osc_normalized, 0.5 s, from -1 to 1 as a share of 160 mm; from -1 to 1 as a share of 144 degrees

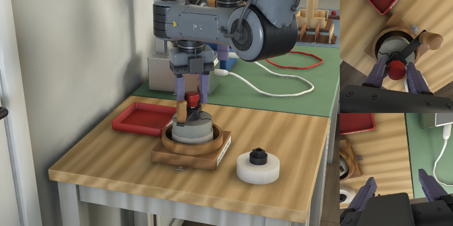R 295 -290 189, 0 0 -100, 0 -100 0, 94. L 319 -41 141, 0 0 -100, -84 -54 0, 46. Base. Camera -62 1144 647, 32 -86 -40, -94 -34 -3

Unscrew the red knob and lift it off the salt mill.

[0.000, 0.000, 0.000, 0.000, 0.000, 0.000, -1.00, 0.002, -0.002, 0.000, 0.000, 0.000, 0.025, 0.49, 0.000, 0.000, 0.000]
